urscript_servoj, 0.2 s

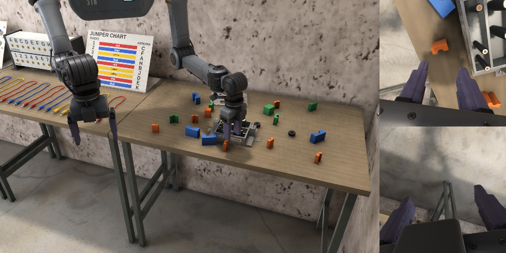R joints 31 -11 -12 81 -7 -114 22, 564 -81 259, 0 0 -100, 0 -100 0, 94. L joints -2 1 18 99 11 -97 1, 396 386 88, 0 0 -100, -50 87 0, 45. Torso joints 710. Base. Camera 1351 55 775, -83 14 -55, 19 98 -3
servoj([0.5353, -0.1848, -0.2109, 1.4186, -0.1190, -1.9833, 0.3846]) # right
rq_move(0) # right
servoj([-0.0371, 0.0133, 0.3162, 1.7264, 0.1882, -1.6927, 0.0202]) # left
rq_move(134) # left
set_torso([0.710])
set_base([0.000, 0.000, 0.0000])

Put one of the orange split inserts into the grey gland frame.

servoj([-0.0882, 0.0016, 0.2782, 1.7814, 0.1988, -1.7009, 0.0487]) # left
set_base([0.000, 0.000, -0.0003])
